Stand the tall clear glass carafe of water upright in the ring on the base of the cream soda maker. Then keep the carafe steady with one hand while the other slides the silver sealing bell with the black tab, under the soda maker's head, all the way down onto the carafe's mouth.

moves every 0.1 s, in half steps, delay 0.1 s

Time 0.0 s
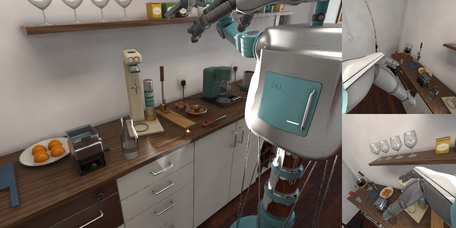C526 R506502503441556441429500571096t515488623i521606624m504606625e574521566 L523508363463564567587500548096t515512623i521394624m504394625e603537329

hold
R500504500 L500504500
R500512500e507508500 L500512500e496514501
R500522500e511516498 L499522498e494526502
R499532498e511526498 L497532499e491536501
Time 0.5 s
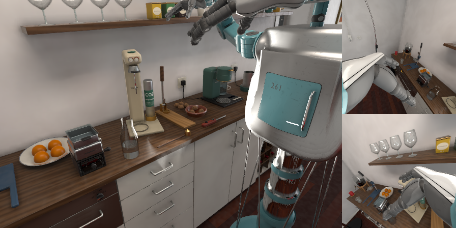C526 R506505503441556441429500571096t515488623i521606624m504606625e576522566 L522511363463564567587500549096t515512623i521394624m504394625e602540329

R497540499e511534498 L497542499e493544500
R497550499e516540499 L500552500e496552498
R500546500e513538498 L500546500e495548496
R500540500e508538497 L499542498e493544497
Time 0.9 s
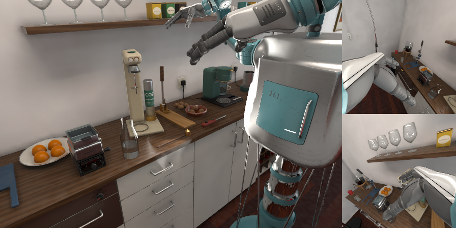C526 R506515503441556441429500571096t515488623i521606624m504606625e579530566 L522521363463564567587500549096t515512623i521394624m504394625e601550328

R500536500e504536495 L500536500e492538498
R500536500e504536495 L500536500e492538496
R500542500e505540497 L500540500e492542496
R500538500e504538495 L499540498e492540496
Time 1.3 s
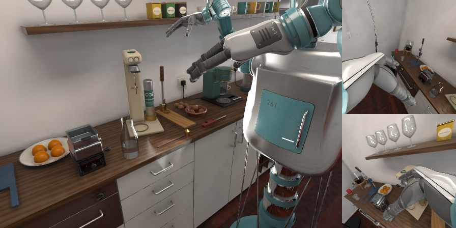C526 R506524503441556441429500571096t515488623i521606624m504606625e580539566 L522530363463564567587500549096t515512623i521394624m504394625e599559328

R497538499e504538495 L499540498e492542496
R498540501502500499500e504538495 L500540500e492542496
R500540500e504538495 L500538500502500499500e492540496
R500536500e506538494 L500536500e491538497
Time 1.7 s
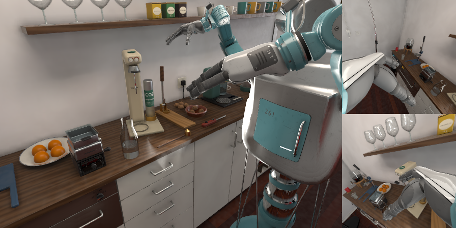C526 R506531503441556442429500571096t515488623i521606624m504606625e581547565 L522537363463564568587499549096t515512623i521394624m504394625e598568327

R500538500e506542494 L500538500e489542495
R500544500e508546494 L500544500e491546494
R500542500e506544494 L500542500e491544494
R500542500e506544494 L500542500e491544494
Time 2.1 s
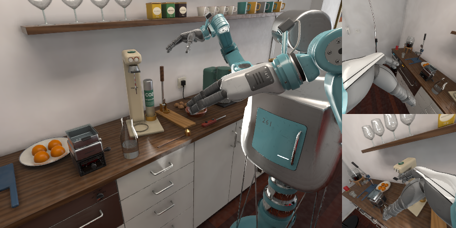C526 R506540503441556442429500571096t515488623i521606624m504606625e582556563 L522546363463564568587499549096t515512623i521394624m504394625e596578325

R500538500e507542493 L500538500e491542494
R500540500e507544493 L500540500e490542492
R503542501e509546492 L500542500e490544492
R503542501e511546491 L501540502e488544493
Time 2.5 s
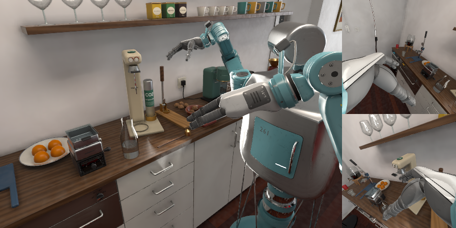C526 R506549503441556442429500571096t515488623i521606624m504606625e584566562 L522555363463564568587499549096t515512623i521394624m504394625e594587324

R501534502e511542491 L503532501e486538493
R501524502498500501500e506536491 L503524501498500501500e486530493
R503514501e507522493 L502514503e491516497
Re508506497 L502504503
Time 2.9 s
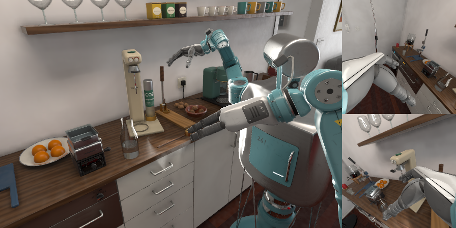C526 R506554503441556441429500571096t515488623i521606624m504606625e586574560 L522560363463564567587500549096t515512623i521394624m504394625e591594323

hold
hold
hold
hold
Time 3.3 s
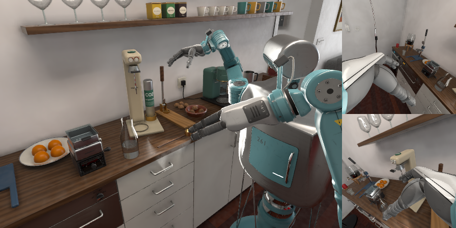C526 R506554503441556441429500571096t515488623i521606624m504606625e586573560 L522560363463564567587500549096t515512623i521394624m504394625e592594323

R488512503504498495500 L500502514497506502500
R474524508508496490500 L498504533494510506500
R454542511512492485500 L494508557491516508500
R441558515517490482500 L492510575488522510500
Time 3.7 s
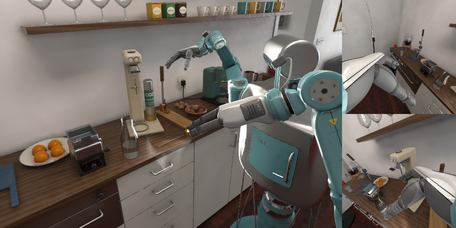C526 R500561505449564443426501568096t515488623i521606624m504606625e583573560 L522561372466566567591507540096t515512623i521394624m504394625e589595324

R436570519520488480500 L492510586484526513500
R435580521523488480500 L493512591485528514500
R439586521526490481500 L493512591485528514500
R445588522526490481500 L493512591484528515500
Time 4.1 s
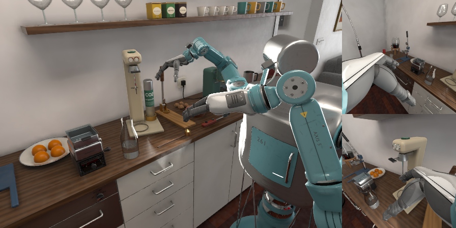C526 R488576509462578450422502562096t515488623i521606624m504606625e576572560 L521563389471570566596518522096t515512623i521394624m504394625e583596330

R448590522524490482500 L494510593484528515500e474492526
R452592525525490483500 L494510593485528514500e480480520
R453594524526488485500 L494510593485530514500e488468510
R455594522527486487500 L494510593485530514500e492454506
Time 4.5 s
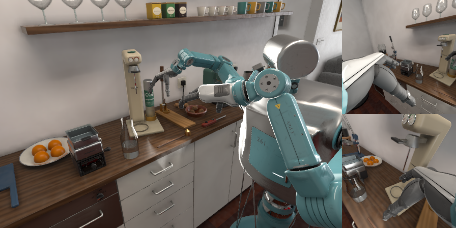C526 R478597514477590463417502555096t515488623i521606624m504606625e568571560 L520566409477575563595530499096t515512623i521394624m504394625e578592335

R456594524526486488500 L493510591485528514500e491448508
R454592525527486490500 L493512591485528514500e478462529
R451590527527484490500 L493512591484528515500
R447588528525484491500 L492510594484528515500
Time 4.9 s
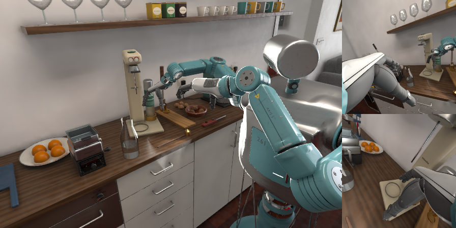C526 R469617520489597480411499545096t515488623i521606624m504606625e559572559 L519568428482580558589538475096t515512623i521394624m504394625e574584341

R442586529523486492500 L492510594487528516500
R439580528522486493500 L494510593487528516500e473476554
R438572526520488494500 L494510585485526514500e484454544
R444560525516492495500 L496508577486522512500e491448537
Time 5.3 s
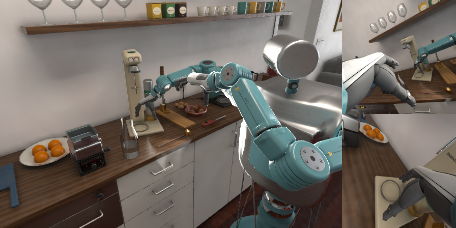C526 R455636528498600496406499535096t515488623i521606624m504606625e546577555 L517571450484584551575544451096t515512623i521394624m504394625e568578353

R459544518509496496500 L497506557491516508500e495456529
R473528510506498498500 L498504537494512506500e501466516
R487512506 L501502516
hold
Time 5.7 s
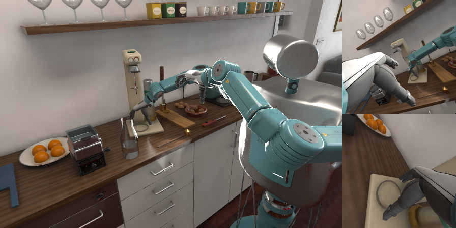C526 R450641530499600500406499533096t515488623i521606624m504606625e540581553 L517572457485586549570544444096t515512623i521394624m504394625e567570357

L500500500
hold
R499502498
R496512501
R492522503
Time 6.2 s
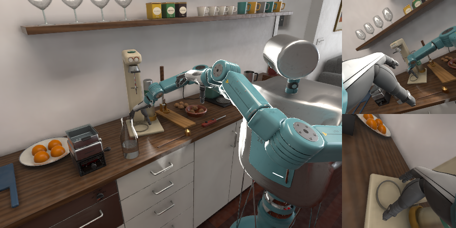C526 R449643530499600500406499533096t515488623i521606624m504606625e539581553 L517572457485586549570545444096t515512623i521394624m504394625e567570357

R491528504
R492530503
R497528502
R498520501
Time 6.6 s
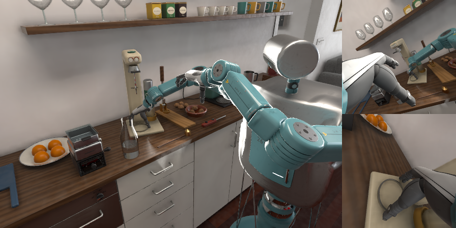C526 R448649531499600500406499533096t515488623i521606624m504606625e537583552 L517572457485586549570545444096t515512623i521394624m504394625e567570357

hold
R500506500
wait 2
Rt500503501i500498501m500497500
Rt500505501i500495501m500494500
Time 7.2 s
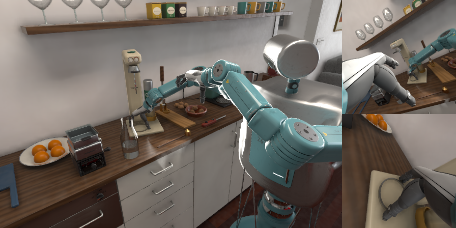C526 R448649531498600500406498533096t515488623i521605625m504606625e537583552 L517572456485586549570545444096t515512623i521394624m504394625e567570357

hold
Rt500499500i500494501m500493501
Ri500495500m500493501
Ri500495500
Rm500494500
Ri500502500m500494501
Rm500494501
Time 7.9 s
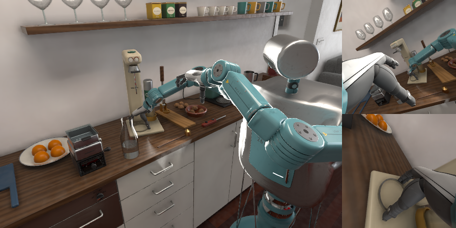C526 R448649531498600500406498533096t515486622i521598625m504599625e537583552 L517572456485586549570545444096t515512623i521394624m504394625e567570357

Rm500493501
hold
hold
Rm500494500
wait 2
Rm500494501
hold
Rm500494501
hold
Rm500495500
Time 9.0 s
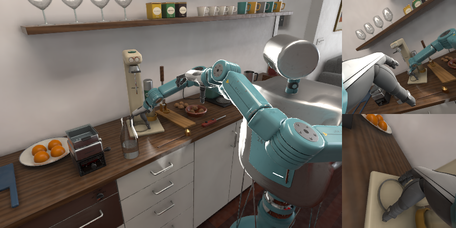C526 R448649531498600501406498533095t515486622i521599625m504592625e537583552 L517572456485586549570545444096t515512623i521394624m504394625e567570357

hold
Rm500495500
Rt500512504i500496501m500498501
R503506501501500497500t500525505i500488502m500494500
Rt501537505i499480502m500489500
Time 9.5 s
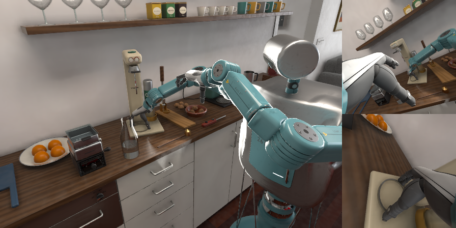C526 R448649531498600501406498533089t515490624i522596626m504593625e537583552 L517572456484586549570545444096t515512623i521394624m504394625e567570357

R501506502t501539503i499479501m500485499
Rt501537503m500484499
Ri499478501
hold
hold
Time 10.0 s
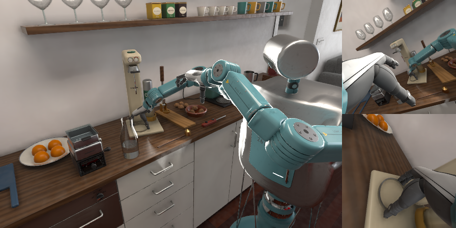C526 R448649531498600501405498533088t514492624i522596626m504593625e537583552 L517572456485586549570545444096t515512623i521394624m504394625e567570357

R507508493499496498500
R511508483499488498500
R516508473501482497500
R520508461501480497500t502533502i499476501m502482498
R520512454498476497500t502531501i500481501m503486499
